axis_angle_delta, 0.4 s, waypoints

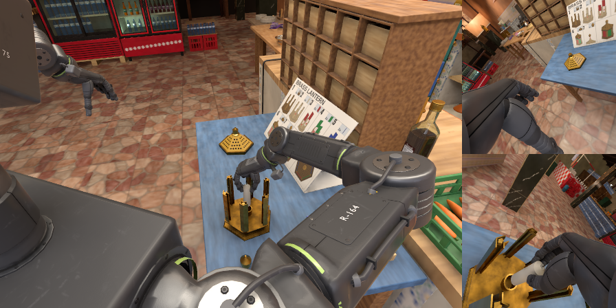R 517 -73 141, 0 3 -100, -7 100 3, 16, tips 13 26 104, 20 54 105, 5 54 105, -9 36 49, -18 35 44. L 478 338 386, 0 0 -100, -100 0 0, 81, tips 13 10 103, 18 -89 104, 3 -90 105, -11 -90 102, -24 -88 86. Base. Camera 0 -252 683, 73 32 -60, 36 -93 -6

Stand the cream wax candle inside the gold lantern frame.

right position: -0.1 0.0 -3.6; rotation: -0.12 -0.98 -0.14 0.2; gripper: 0.0; thumb: 0.0 0.6 -0.1; index: -0.1 -0.4 -0.1; middle: 0.0 -0.4 -0.1; ring: 0.0 0.0 -0.2; little: 0.1 0.0 -0.1
left position: 0.0 0.0 0.0; rotation: 0.65 -0.70 0.30 0.1
base: 0.0 0.0 0.0
